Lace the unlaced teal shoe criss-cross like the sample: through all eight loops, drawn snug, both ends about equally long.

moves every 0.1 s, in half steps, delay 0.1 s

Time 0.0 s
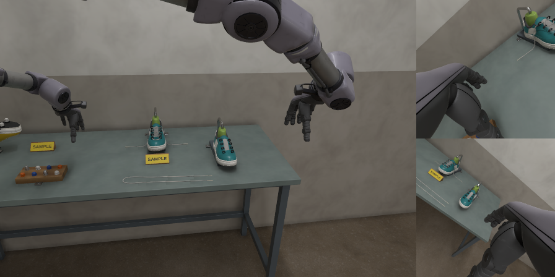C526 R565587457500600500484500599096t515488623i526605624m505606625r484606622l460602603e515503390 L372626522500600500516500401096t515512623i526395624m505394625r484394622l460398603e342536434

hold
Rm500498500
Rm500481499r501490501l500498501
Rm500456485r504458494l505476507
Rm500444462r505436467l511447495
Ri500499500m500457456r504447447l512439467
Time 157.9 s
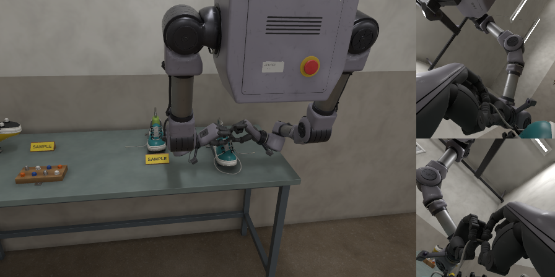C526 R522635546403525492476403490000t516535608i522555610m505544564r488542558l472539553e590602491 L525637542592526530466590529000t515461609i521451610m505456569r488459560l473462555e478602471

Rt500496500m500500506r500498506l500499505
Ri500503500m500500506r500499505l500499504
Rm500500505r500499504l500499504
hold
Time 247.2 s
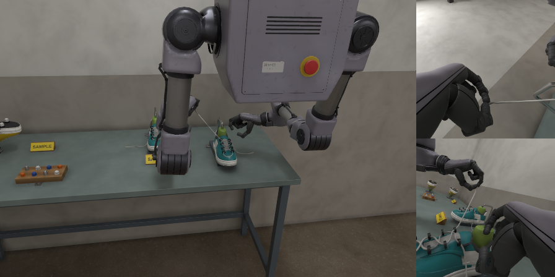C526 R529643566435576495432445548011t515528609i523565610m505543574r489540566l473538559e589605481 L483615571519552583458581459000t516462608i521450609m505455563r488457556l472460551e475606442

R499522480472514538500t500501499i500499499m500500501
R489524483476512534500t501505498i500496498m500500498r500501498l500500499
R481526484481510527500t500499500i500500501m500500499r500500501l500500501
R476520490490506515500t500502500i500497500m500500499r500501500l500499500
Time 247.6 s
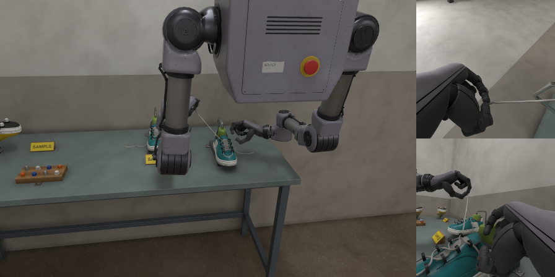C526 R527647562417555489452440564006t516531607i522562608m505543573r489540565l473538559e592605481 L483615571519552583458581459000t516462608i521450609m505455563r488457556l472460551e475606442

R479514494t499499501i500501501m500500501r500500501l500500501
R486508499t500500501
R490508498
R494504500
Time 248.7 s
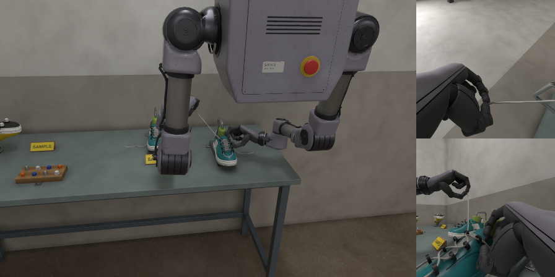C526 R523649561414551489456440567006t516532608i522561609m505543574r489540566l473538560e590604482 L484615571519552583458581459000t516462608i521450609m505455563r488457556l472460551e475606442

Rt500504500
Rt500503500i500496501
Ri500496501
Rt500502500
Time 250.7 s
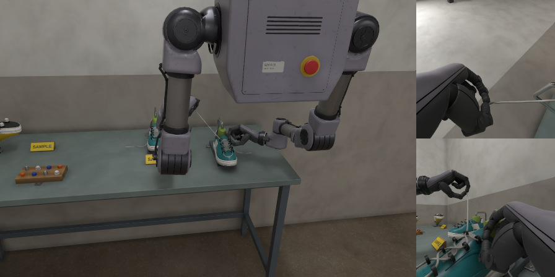C526 R523649561414551490456440567000t516540608i521552609m505544567r489541559l473538555e590604481 L483615571519552583458581459000t516462608i521450609m505455563r488457556l472460551e475606442

R506494502519518495500m500500497r500501498l500501498 L488490504
R510490506524522494500i499491495m500500497r500501498l500501498 L488488504
R513490510526522495500m500501498l500501498 L487488506
R513490510526522495500t502509495m500501498r500501498 L487486506
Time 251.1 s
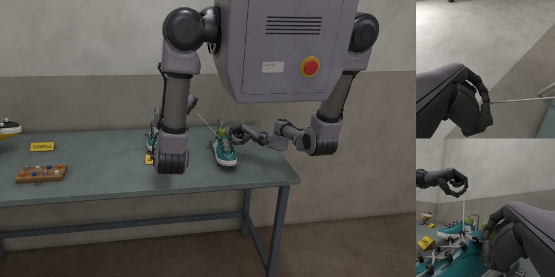C526 R525648563417554511463431563000t515541608i521551609m505544564r488542557l472539552e591606474 L481613572519552583458581459000t516462608i521450609m505455563r488457556l472460551e472605443

R512490509526524493500m500501499l500501499 L487486506
R510490508524524494500 L487488506
R510492508524522494500 L487488506
R508494507514514497500
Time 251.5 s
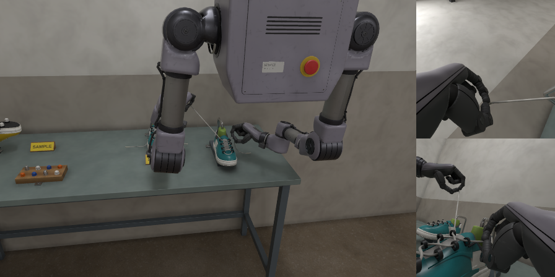C526 R528646566423554534470422555000t514541608i521551609m505545563r488543555l472540551e591606467 L478610573519552583458581459000t516462608i521450609m505455563r488457556l472460551e469605444

R503498503
hold
L499500502
hold
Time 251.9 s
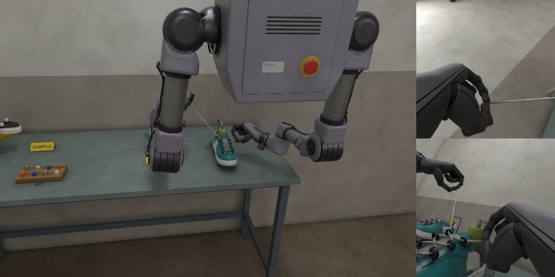C526 R528646566424553537471421554000t514541608i521551609m505545563r488543555l472540551e591606467 L478610573519552583458581459000t516462608i521450609m505455563r488457556l472460551e469605444

hold
R499500502502500501500
L499500502
hold
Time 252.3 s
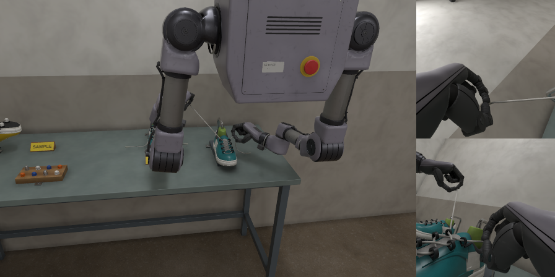C526 R528646567424553537471421553000t514541608i521551609m505545563r488543555l472540551e591606467 L478610573519552583458581459000t516462608i521450609m505455563r488457556l472460551e469605444

hold
hold
hold
R502498505 L497498501
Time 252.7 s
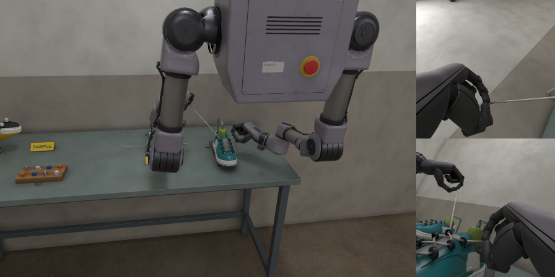C526 R528645567424553537471421553000t514541608i521551609m505545563r488543555l472540551e591606467 L478610573519552583458581459000t516462608i521450609m505455563r488457556l472460551e469605444

R503498508 L497496503
hold
hold
hold
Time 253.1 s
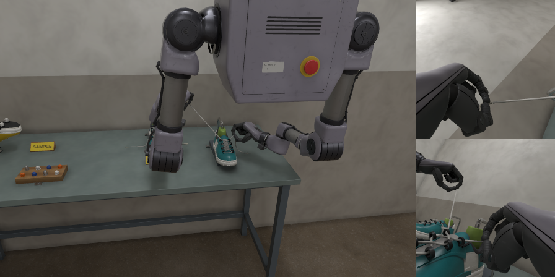C526 R529645567424553537471421553000t514541608i521551609m505545563r488543555l472540551e592606468 L477610573519552583458581459000t516462608i521450609m505455563r488457556l472460551e469605445

hold
R502498505 L497496501
R505498509 L495494502
hold
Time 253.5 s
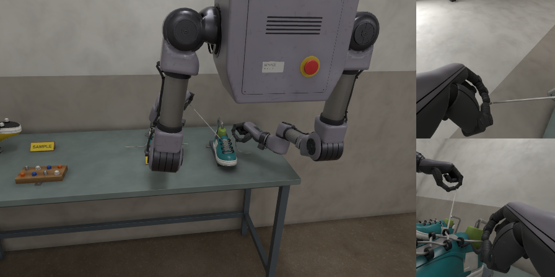C526 R529645568424553537471421554000t514541608i521551609m505545563r488543555l472540551e592606468 L477609573519552583458581459000t516462608i521450609m505455563r488457556l472460551e468605445

hold
Ri499491494
hold
hold
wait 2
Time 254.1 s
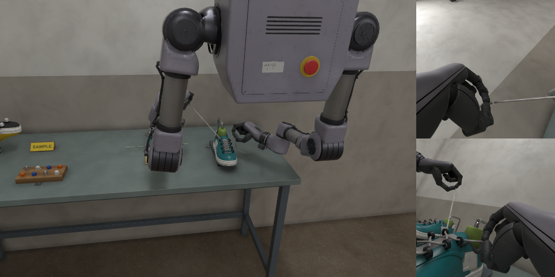C526 R529645568424553537471421554000t514541608i521550609m505545563r488543555l472540551e592606469 L477609573519552583458581459000t517462608i521450609m505455563r488457556l472460551e468605445

hold
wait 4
L497496503
L496494505
Lt501492496
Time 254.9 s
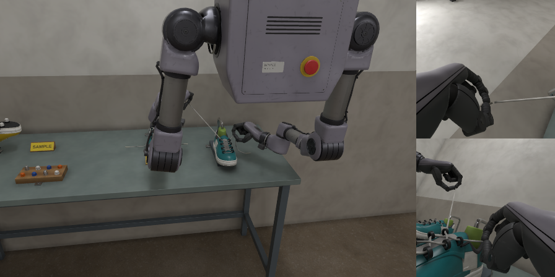C526 R529645568424553537471421554000t514541608i521551609m505545563r488543555l472540551e592606469 L477609574519552583458581459000t517463608i521450610m505455563r488457556l472460551e468605445

hold
hold
hold
R499498502t502508496i499493495m500500501r500500501 L499532497490498494500
R496498499t501499498i500502498m500499505r500499505l500499503 L499568491480498486500
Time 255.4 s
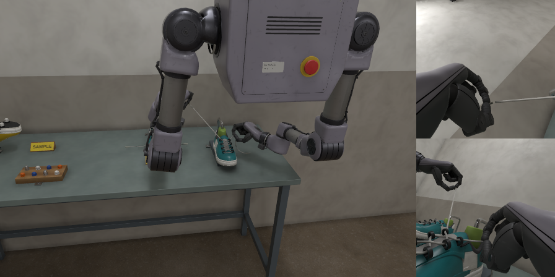C526 R529645568424553537471421553000t514541608i521551609m505545563r488543556l472540551e592606468 L476611573520554582460581457000t517463608i521450610m505455563r488457556l472460551e468605445

R497500497t501489500i501512500m500499509r500497507l501497506 L501586486473498481500
Rt501485502i501516501m500501508r500499506l500499505 L501586486472498483500
R503498497t501486502i501514501m500500506r500499506l500499505 L503588486472496483500
R510494495t500493500m500500504l500500504 L501588486472496483500
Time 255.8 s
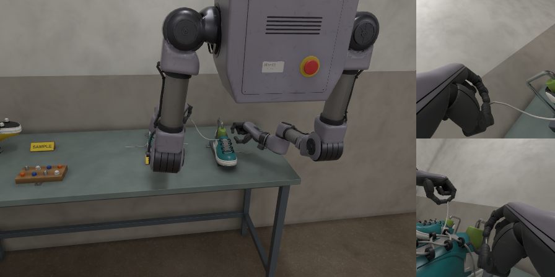C526 R529645567424553537471420553012t515528609i523565610m505545572r489541563l473538557e592606468 L477630570526565571471576441000t517463608i521450609m505455563r488457556l472460551e470605444

R526482484500494496500i500502500l500499503 L501586486474498483500
R539468472498490493500 L501584486474498483500
R544460466498482488500 L501584486472498483500
R541458462497476486500 L501588487472498483500
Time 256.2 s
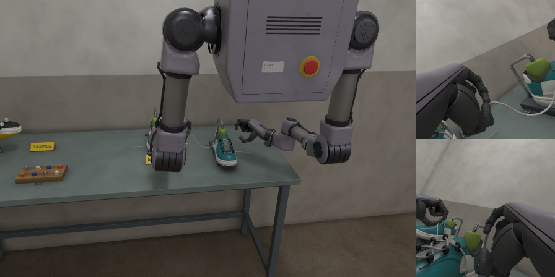C526 R536639562424557531463423552014t515526608i523567610m505544575r489540566l473537560e598606462 L478649566535574558482566427000t517463608i521450609m505455563r488457556l472460551e471605446

R538460463495472485500 L500586489474496483500
R537460461496470483500 L500580489476496484500
R538458459496470483500 L501550492482498491500
R535460460496472483500 L500516496
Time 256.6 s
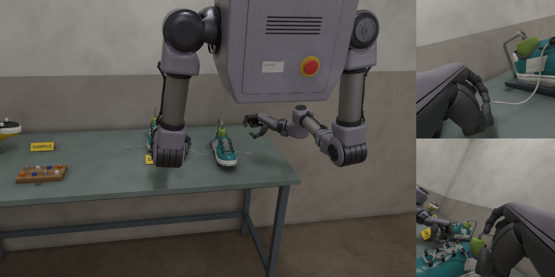C526 R544631553427567514444430544014t515526608i523567610m505544575r489540566l473537560e609604460 L478664564542578546490554417000t517463608i521450609m505455563r488457556l472460551e470605451

R534460462496470483500
R532464463497472486500
R521476478497482490500 Lt499491496
hold
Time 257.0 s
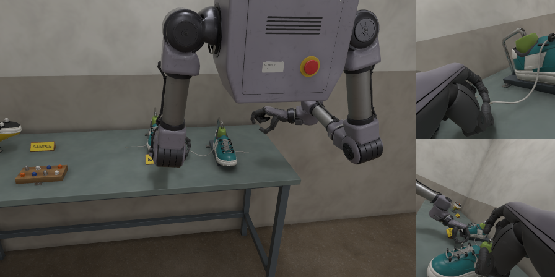C526 R551624545434575499430438534014t515526608i523567610m505544575r489540566l473537560e619602461 L478665564542579546490554416000t517463608i521450610m505455563r488457556l472460551e471605451

hold
hold
L502500501t502494497i499508493
Lt504498499i500505495m500501501r500501501l500500501
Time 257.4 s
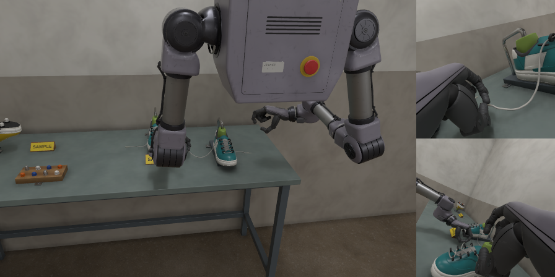C526 R551624545434575499429438534014t515526608i523567610m505544575r489540566l473537560e619602462 L478665564541579546490554416000t512461607i521451609m505455563r488457556l472460551e471605451

Lt503499500i500503498m500500501
Lt501500500i500501500m500499500r500499500l500501500
Lt500500501i500500501m500499499r500499499l500500499
Lt499500500i500499500
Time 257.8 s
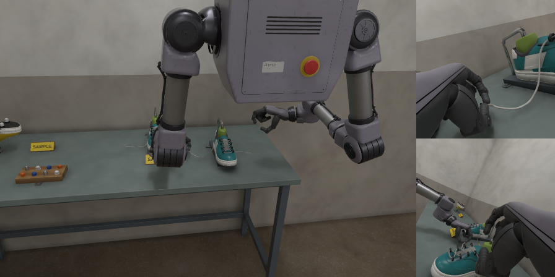C526 R551624545434575499429438534014t515526608i523567610m505544575r489540566l473537560e619602462 L478665564541579546490554416000t513462608i521451610m505454563r488456556l472460551e471605451

Lt499501500
Li500498500
Lt500505500i500495500m500501501r500500501l500500501
Lt501508500i501489500m500501505r500502504l500501504
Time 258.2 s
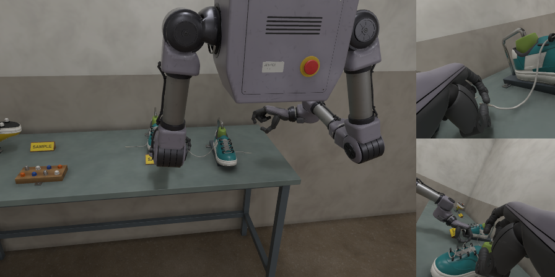C526 R551624545434575499429438534014t515526608i523567610m505544575r489540566l473537560e619602462 L478664564541579546490554416000t512463608i521448610m505455563r488456556l472460551e471605451

Lt502511501i501487500m500501506r500503506l501503505
Lt502510500i501488500m500500506r500503507l501502506
Lt502506500m500500506r500501506l500501505
Lt501502500m500501505
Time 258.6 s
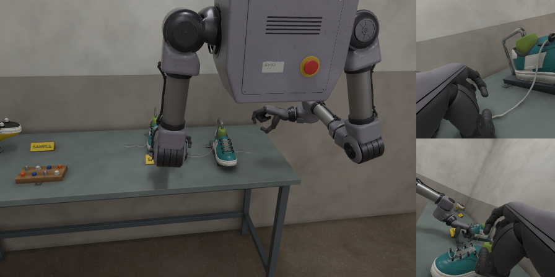C526 R551624545434575499429438534014t515526608i523567610m505544575r489540566l473537560e619602462 L478664564541579546490554416015t515475608i523434610m505456570r489460563l473463557e471605451

Lt501499500m500501504r500500503l500500502
hold
L498498499
L497496497
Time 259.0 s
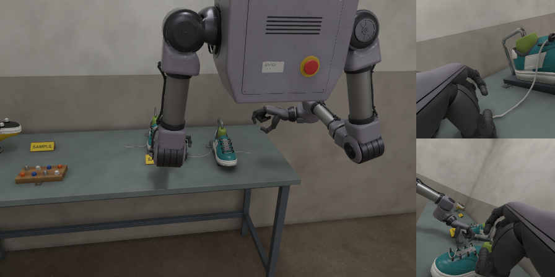C526 R551624545434575499429438534014t515526608i523567610m505544575r489540566l473537560e619602462 L478664564541579546490554416014t515474608i523433610m505457574r489460566l473462559e471605451

L494484489500502500500
L489458474503506499500
L492438460503512499500
L505432455504522500500
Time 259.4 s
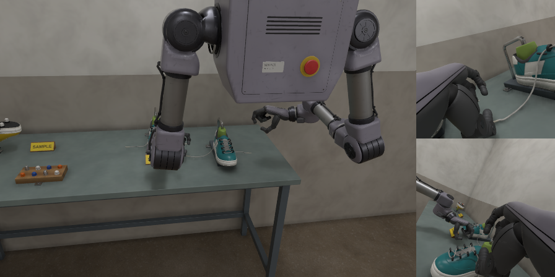C526 R551624545433575499429438534014t515526608i523567610m505544575r489540566l473537560e619602462 L476656559544578545486555417014t515474608i523433610m505457574r489460566l473463559e468605444

L521436457504530500500
L528436457507534498500
L529440458507534498500
L531440459505534498500
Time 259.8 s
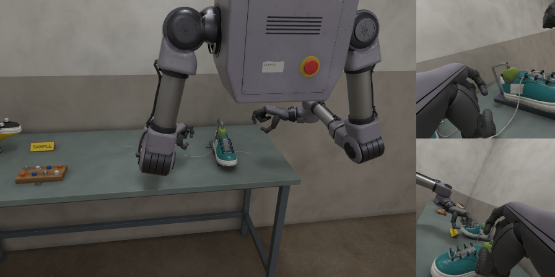C526 R551624545433575498429438534014t515526608i523567610m505544575r489540566l473537560e619602462 L482643549553577537468558425014t516474608i523433610m505457574r489460566l473463559e462603437

L532442461505534498500
L534444464505534498500
L532444461507532498500
L532442461507532498500
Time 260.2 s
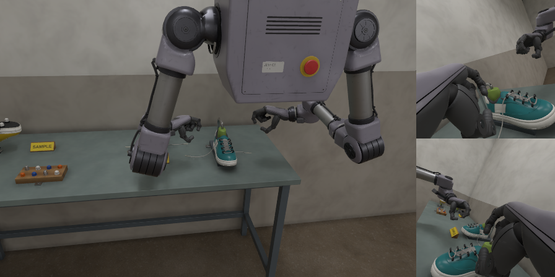C526 R551624545434575499429438534014t515526608i523567610m505544575r489540566l473537560e619602462 L489630540561575527452561437014t516474608i523433610m505457574r489460566l473463559e458602435

L528452468504528500500
L515472482503518499500
hold
hold
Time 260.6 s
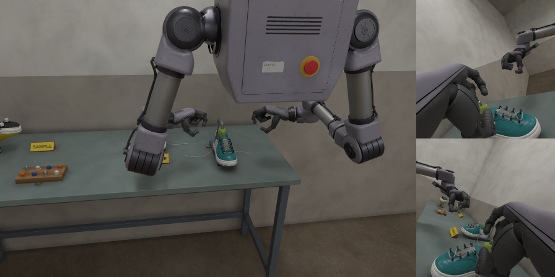C526 R551624545434575499429438534014t515526608i523567610m505544575r489540566l473537560e619602462 L493624536564574520444563446014t516474608i523433610m505457574r489460566l473463559e456601435

hold
hold
hold
hold
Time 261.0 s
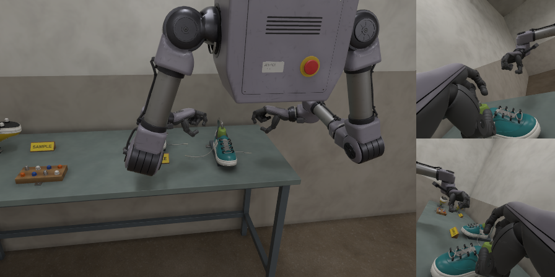C526 R551624545434575499429438534014t515526608i523567610m505544575r489540566l473537560e619602462 L493624536564574520444563446014t516474608i523433610m505457574r489460566l473463559e456601435

hold
hold
hold
hold
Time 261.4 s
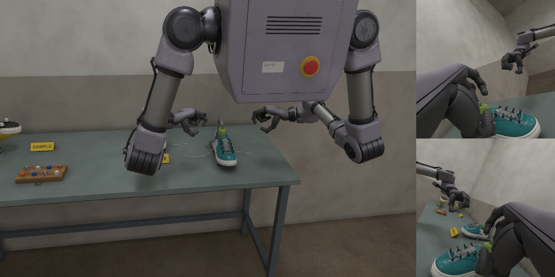C526 R551624545434575499429438534014t515526608i523567610m505544575r489540566l473537560e619602462 L493624536564574520444563446014t516474608i523433610m505457574r489460566l473463559e456601435

done
